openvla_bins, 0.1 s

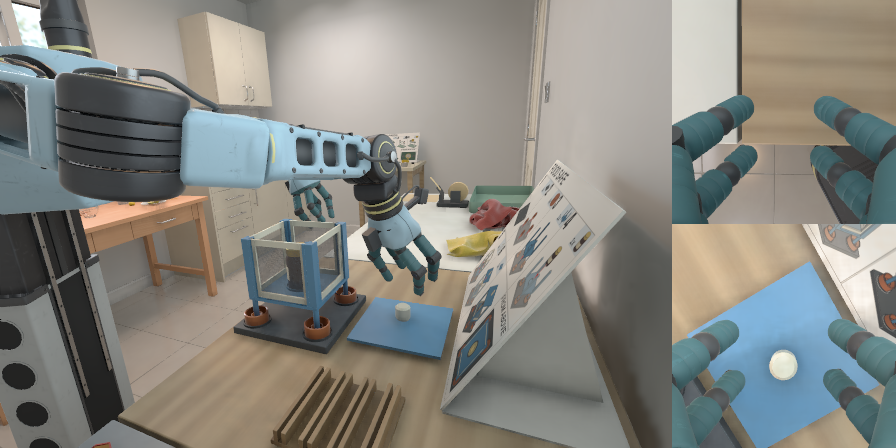R 126 87 601, 37 81 45, 58 18 -79, 53, tips 19 -35 131, 19 35 131, -19 35 131, -19 -35 131. L -40 -15 897, 42 90 9, -41 28 -87, 36, tips 19 26 131, 19 -26 131, -19 -26 131, -19 26 131. Base. Camera 349, -6 -96 -26

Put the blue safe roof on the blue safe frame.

128 131 129 128 128 128 123 128 128 128 128 128 128 128 128 128 128 128 128 128 128 128 128 128 128 82 128 128 128 128 128 128 128 128 128 128 128 128 128 128 128
